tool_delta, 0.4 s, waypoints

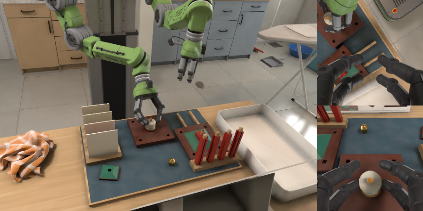R 22 603 733, 27 67 -70, -93 0 -36, 28, tips 18 -22 146, 18 22 147, -18 24 147, -18 -24 147. L 145 459 836, -3 100 -1, 30 2 95, 21, tips 18 19 146, 18 -19 146, -18 -19 146, -18 19 146. Base. Camera 679, 5 59 81, 100 -8 0

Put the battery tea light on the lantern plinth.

R499500501500500500519t500489500i500511500m500496497r500503498 L500500500500500500499t500500500i500500500m500500500r500500500
